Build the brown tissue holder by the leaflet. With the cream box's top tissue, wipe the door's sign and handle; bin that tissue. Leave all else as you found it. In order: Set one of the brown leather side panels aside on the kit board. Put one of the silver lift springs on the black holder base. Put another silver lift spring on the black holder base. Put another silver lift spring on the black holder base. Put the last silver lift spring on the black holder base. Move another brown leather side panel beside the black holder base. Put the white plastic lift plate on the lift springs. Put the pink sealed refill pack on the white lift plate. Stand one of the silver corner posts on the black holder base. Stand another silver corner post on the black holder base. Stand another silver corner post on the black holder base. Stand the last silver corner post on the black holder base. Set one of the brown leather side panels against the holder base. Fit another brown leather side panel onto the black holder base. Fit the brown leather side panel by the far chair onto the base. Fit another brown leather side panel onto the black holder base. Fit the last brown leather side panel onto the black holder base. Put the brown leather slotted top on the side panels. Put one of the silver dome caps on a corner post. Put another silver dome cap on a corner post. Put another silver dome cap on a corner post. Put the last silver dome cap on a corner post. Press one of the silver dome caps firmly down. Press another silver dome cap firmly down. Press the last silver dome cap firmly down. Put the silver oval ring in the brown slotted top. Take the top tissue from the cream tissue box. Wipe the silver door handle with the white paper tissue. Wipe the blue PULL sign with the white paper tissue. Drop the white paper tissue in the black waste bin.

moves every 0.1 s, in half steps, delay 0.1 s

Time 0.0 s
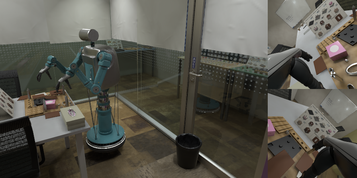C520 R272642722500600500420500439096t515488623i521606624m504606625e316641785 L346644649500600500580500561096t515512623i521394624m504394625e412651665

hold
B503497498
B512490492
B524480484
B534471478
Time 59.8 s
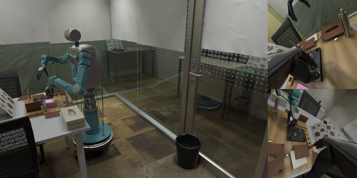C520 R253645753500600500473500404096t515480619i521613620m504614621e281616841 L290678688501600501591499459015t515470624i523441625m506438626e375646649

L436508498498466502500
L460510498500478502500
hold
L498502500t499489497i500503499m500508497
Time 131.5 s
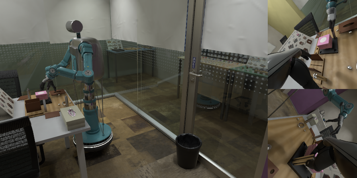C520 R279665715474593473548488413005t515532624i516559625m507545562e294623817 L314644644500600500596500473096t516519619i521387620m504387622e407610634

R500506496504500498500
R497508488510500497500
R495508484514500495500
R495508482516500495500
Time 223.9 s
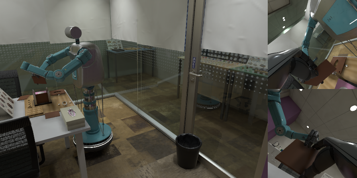C520 R265633692531544415507410457093t514494625i521603625m504601626e262605804 L275624687492591541501541409001t515463624i521447625m504447626e341613646

hold
Lm500508496
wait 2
Rt500511502i500494502m500496501
Rt500499500i500499500m500499500
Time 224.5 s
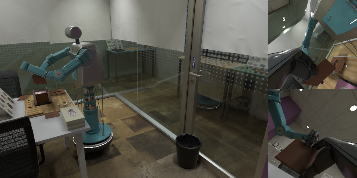C520 R265633692531543415507410457094t514494625i521603625m504602626e262605804 L275624687492591541501541409000t515461624i521447625m504447626e341613646

Ri500501500m500501500
Rt500499500i500501500m500501500
Rt500498499i500502499m500503500
Rt500497499i500502499m500503499
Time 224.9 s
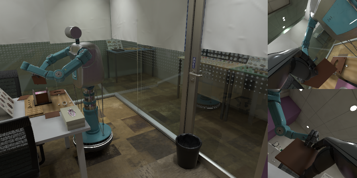C520 R265633692531544415507410457096t515492624i521604625m504603626e262605804 L275624687492591541501541409000t515461624i521447625m504448626e341613646

Rt500491496i500512494m500509496
Rt500490495i500510494m500509495
Ri500512494
Ri500504497
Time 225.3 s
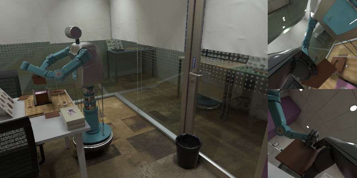C520 R265633692531544415507410457096t515482620i521612621m504612621e262605804 L275624687492591541501541409000t515461624i521447625m504448626e341613646

Ri500501499
hold
hold
hold
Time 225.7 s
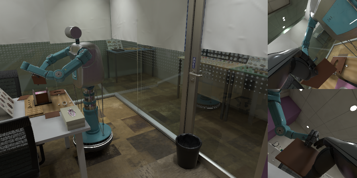C520 R265633692531544415507410457096t515481619i521613620m504613621e262605804 L275624687492591541501541409000t515461624i521447625m504448626e341613646

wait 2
Re504510502
Re512528507
R500500500e521542511
Re525546511
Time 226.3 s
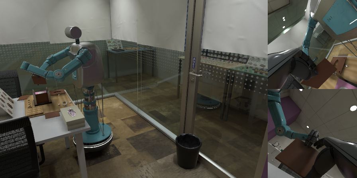C520 R265633692531544415507410456096t515481619i521613620m504613621e264610805 L275624687492591541501541409000t515461624i521447625m504448626e341613646

R500500500498500500500e526544507
R500500500e526544503
Re528544500
Re530544498
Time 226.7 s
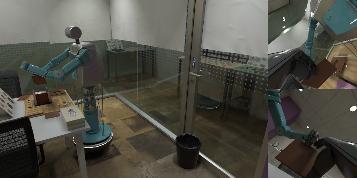C520 R265633692531543415508410457096t515481619i521613620m504613621e269617806 L275624687492591541501541409000t515461624i521447625m504448626e341613646

Re532542496
Re532542492
Re533542488
Re537542484
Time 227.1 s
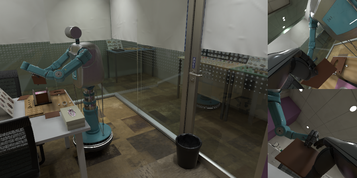C520 R265633692531543415508410457096t515481619i521613620m504613621e275626805 L275624687492591541501541409000t515461624i521447625m504448626e341613646

Re539540480
R500500500e541540476
Re543538472
Re544536466
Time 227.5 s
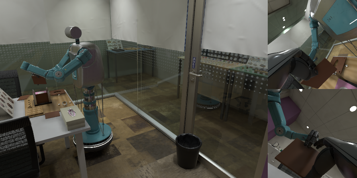C520 R265633692531543415508410457096t515480619i521613620m504613621e285636800 L275624687492591541501541409000t515461624i521447625m504448626e341613646

Re546534459
R497494512e535524474
R488484535e512508507
R481472553506502502500e494494540 L498492500500494500500
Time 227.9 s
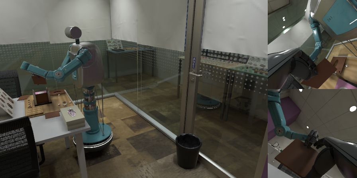C520 R264633693531543415507410457096t515480619i521613620m504613621e292641795 L275624687492591541501541409000t515461624i521447625m504448626e341613646

R483466557514506501500e483486563 L496482500500484496500
R487476561526510501500e481476583 L492482498498472492500t502483493i499511495
R490500571538516502500e482464603 L488494497495458490500
R488518579548520503500e482450611 L486506497495448488500
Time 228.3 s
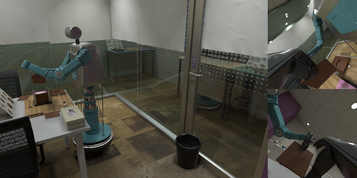C520 R261627705527552419506415447096t515480619i521613620m504613621e289638807 L274621687490591539512540409000t515461624i521447625m504448626e343613644

R490524579550522505500 L486510499497444488500
R490526577550522503500 L484510499497444488500
R488526577552522503500 L484510497495444486500
R486526577552522503500e487434563 L484510499495444486500
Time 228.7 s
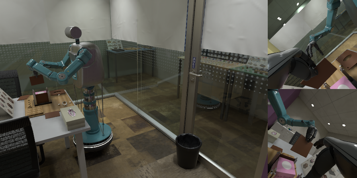C520 R258633722513579440498439420096t515480619i521613620m504613621e286626830 L270623686484594531550535421000t515461624i520447625m504448626e350617641

R486526577552522503500e493444546 L484510499495444488500
R490526573548520503500 L484510499497448488500
R490524565544518504500e495466520 L484508497497450488500
R489522557540516502500e511530487 L484508499495452488500
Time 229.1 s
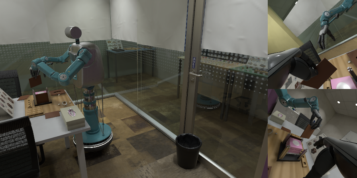C520 R255639740504596472485472405096t515480619i521613620m504613621e283613841 L267625685483596521580526446000t515461624i520447625m504448625e353619640

R489520551536516502500e524572463 L484508499495450488500
R492518542530514502500e524570459 L484510499495446486500
R497510524518508501500e513538473 L482510499495444486500
L482510499495444486500
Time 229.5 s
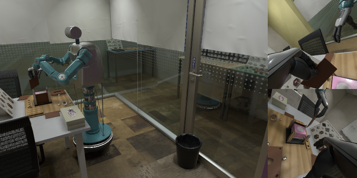C520 R252644753500600498473498404096t515480619i521613620m504613621e288623836 L263627684487598511598515484000t515461624i520447625m504448625e347619645

R500500500 L482510497495444486500
L482510497495444488500e460482530
L482510499495446488500t501483494m501509496e457466520
L484510499495450488500e457456514
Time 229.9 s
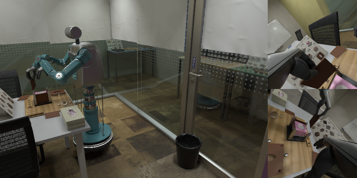C520 R252644753500600500473500404096t515480619i521613620m504613621e288623835 L259630683493600504597506524000t515461624i520447625m504448625e339615651

L486514499495458490500e465460512
L490516499496470492500e474470509
L494510498498484496500e486484505
hold
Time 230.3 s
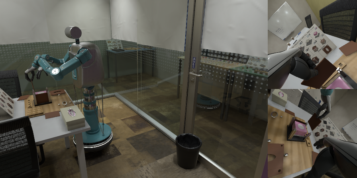C520 R252644753500600500473500404096t515480619i521613620m504613621e288623835 L257632683499600500588501548000t515461624i520447625m505448626e334610652

hold
L502500500500502500500
L502504502494510504500
L502510502488518509500
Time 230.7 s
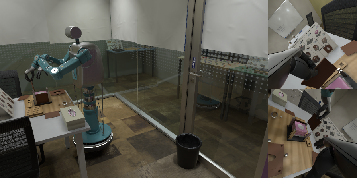C520 R252644753500600500473500404096t515480619i521613620m504613621e287623835 L257633683499600500587501550000t515461624i520447625m505448626e333609653

L502512500490514507500
L502510500
L500508500
hold
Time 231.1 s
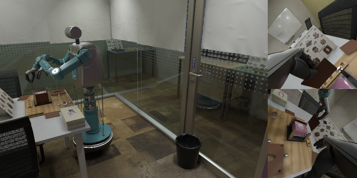C520 R252644753500600500473500404096t515480619i521613620m504613621e287623835 L257635683495600494590507542000t515461624i520447625m505448626e336611651

L500502500
hold
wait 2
L500500500498500500500
L500502502
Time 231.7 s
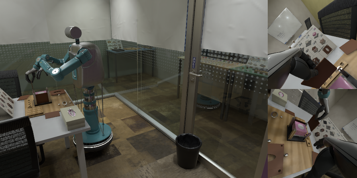C520 R252644753500600500473500404096t515480619i521613620m504613621e287623835 L257636683495600494590507542000t515461624i520447625m505448626e336611651

L500506502
L500512500
L500514500
L500514500
